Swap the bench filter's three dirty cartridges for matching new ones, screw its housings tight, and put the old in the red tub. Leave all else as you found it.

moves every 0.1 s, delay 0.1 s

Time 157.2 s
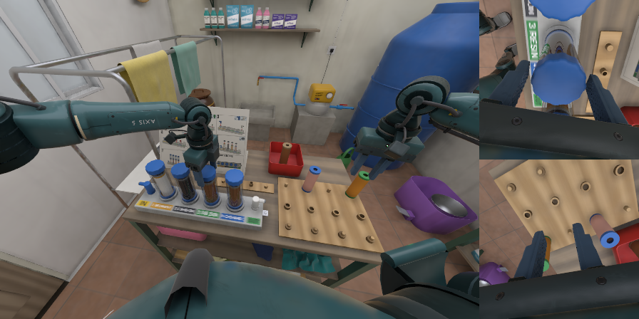C542 R582586323500600500408500539034e625543264 L470601336500600500546500589071e410532292 E487542

L500500501500554500500
L500501500500554500500
L500500500500554500500
L500500500500554500500
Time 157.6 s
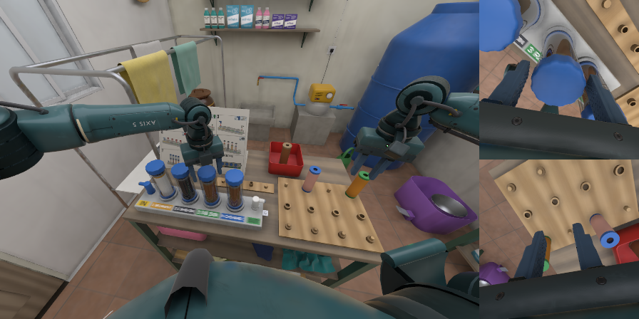C542 R582586323500600500408500539034e625543264 L470601337500600500595500530071e410534292 E487542

L500500500500554500500
L500500500500555500500
L500500500500555500500e500501500
L500500500500554500500
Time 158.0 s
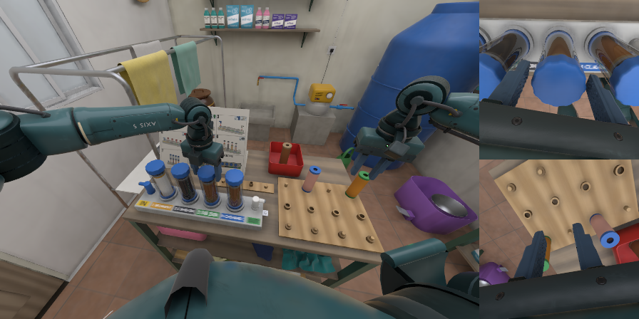C542 R582586323500600500408500539034e625543264 L470601337500600500588500453071e410536292 E487542

L500500500500554500500
L500500500500554500500
L500500500500554500500
L500500500500554499500
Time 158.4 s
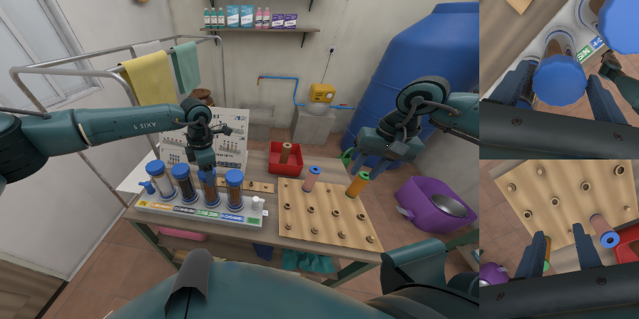C542 R582586323500600500408500539034e625543264 L470601337499600500538500408071e410537292 E487542

L500500501500554499500
L500500501500554500500
L500500500500554500500
L500500500500554500500e500500500
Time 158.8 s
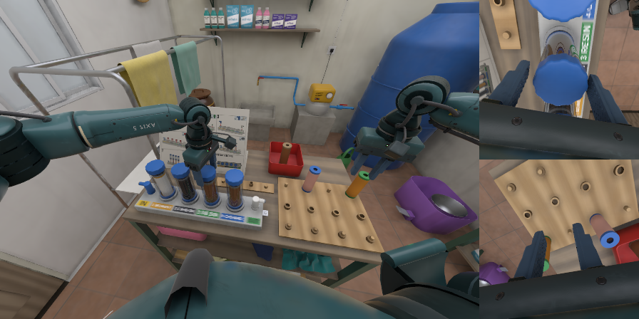C542 R582586323500600500408500539034e625543264 L470601337500600500461500408071e409538292 E487542

L500500500500554500500
L500500500500550500460
L500500500500531500460
L500500500500506500460
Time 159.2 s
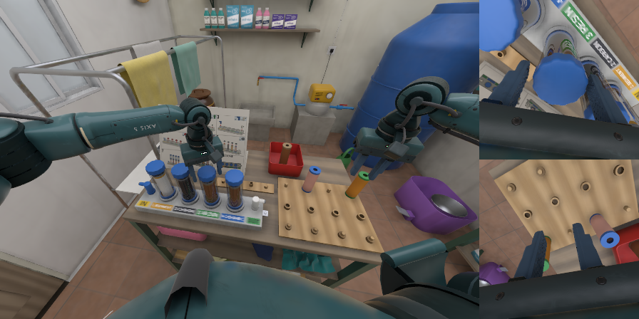C542 R582586323500600500408500539034e625543264 L470602337500600500404500471070e409539292 E487542

L500500500500479500460
L501500500500458500490
L501500500500447500490
L501500500500445500490
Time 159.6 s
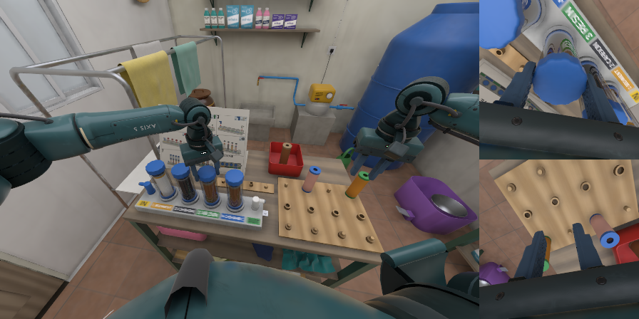C542 R582586323500600500408500539034e625543264 L470601337500600500413500451057e409539292 E487542

L501500500500446500500e501495500
L501500500500446500500
L502500501500446500500
L502500501500445500500
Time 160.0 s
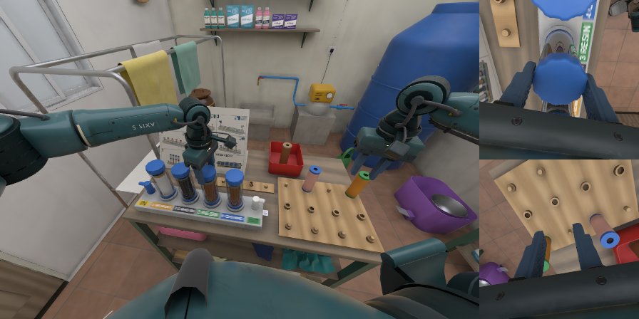C542 R583586323500600500408500539034e625543264 L469601337500600500464500407057e409537292 E487542

L502500501500445500500
L502500501500445500500
L502500502500446500500
L502500502500447500500e502494500
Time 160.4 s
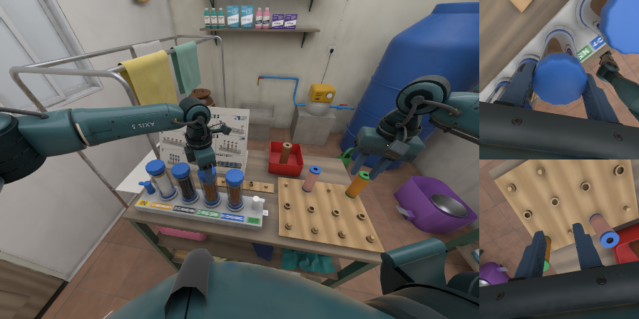C542 R583585323500600500408500539034e625543264 L469601336500600500550500414057e409537292 E487542

L502500502500446500500
L501500503500446500500
L501500503500446500500
L501500503500445500500
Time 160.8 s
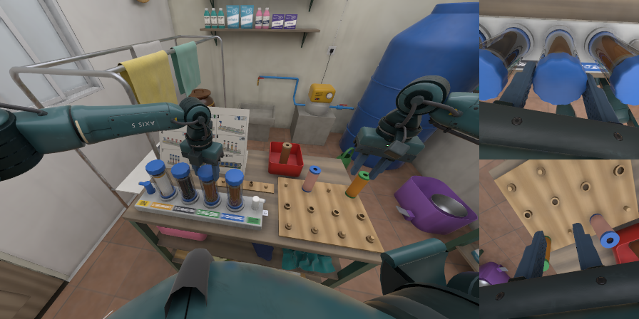C542 R582586323500600500408500539034e625543264 L470601336500600500596500474057e410535292 E487542

L501500503500445500500
L500500503500445500500
L500500503500446500500
L500500503500446500500e501493499
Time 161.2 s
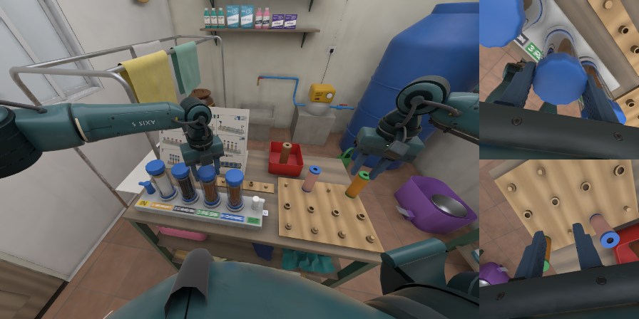C542 R582586323500600500408500539034e625543264 L470601336500600500591500542057e410533292 E487542

L500500503500445500500
L500500502500445500500
L499500502500446500500
L499500502500449500500
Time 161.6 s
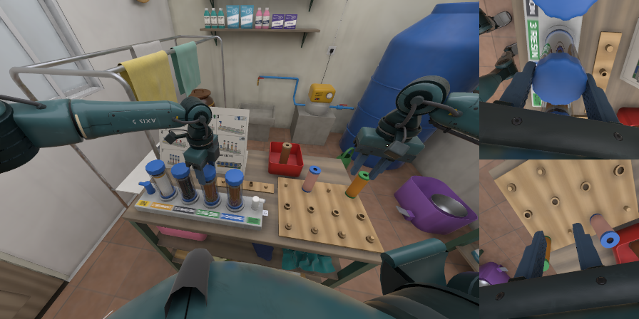C542 R582586323500600500408500539034e625543264 L470601336500600500526500597057e411531292 E487542

L499500502500467500500
hold
L499500501
hold
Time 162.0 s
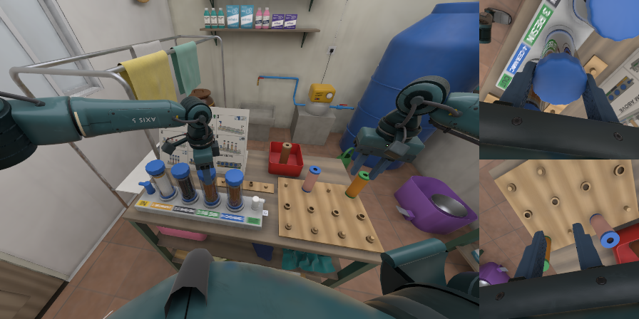C542 R582586323500600500408500539034e625543264 L470601337500600500477500597057e411530292 E487542

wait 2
L499500501500503500514
L499500501500522500500
L500500501500542499500
L500500500500552499500
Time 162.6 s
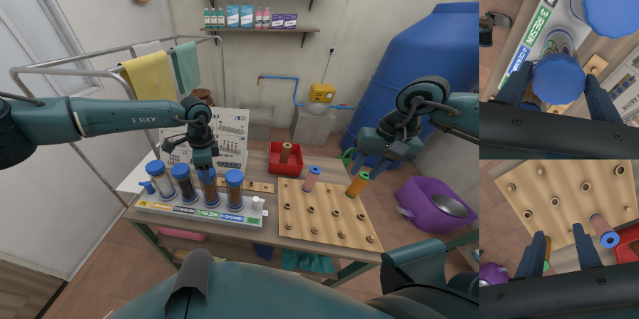C542 R582586323500600500408500539034e625543264 L470601337500600500490500599069e411530292 E487542

L500500500500554500500
L500500499500554500500
L500500500500554500500
L500500500501554500500
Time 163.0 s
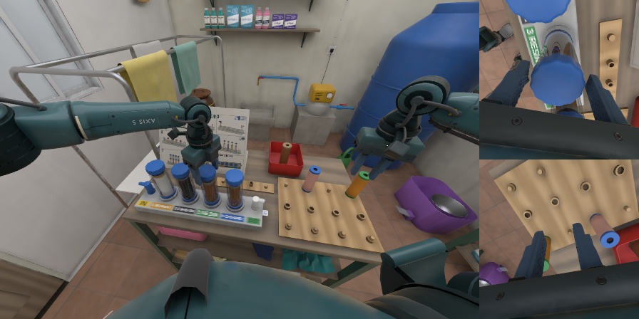C542 R582586323500600500408500539034e625543264 L470600337500600500562500579071e410533292 E487542

L500500500500553500500
L500500500500554500500e500501500
L500501500500555500500
L500500500500554500500
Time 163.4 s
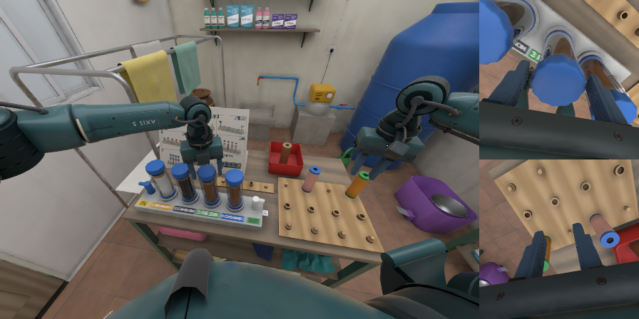C542 R582586323500600500408500539034e625543264 L470600337500600500599500511071e410534292 E487542

L500500500500554500500
L500500500500554500500
L500500500500554500500
L500500500500554499500
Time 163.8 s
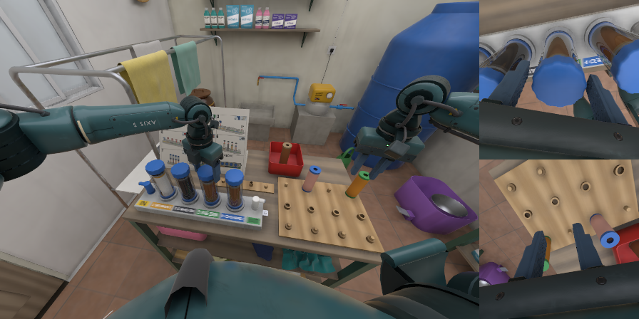C542 R582586323500600500408500539034e625543264 L470600337500600500578500437071e410536292 E487542

L500500500500554499500
L500500500500554500500
L500500500500554500500
L500500500500554500500
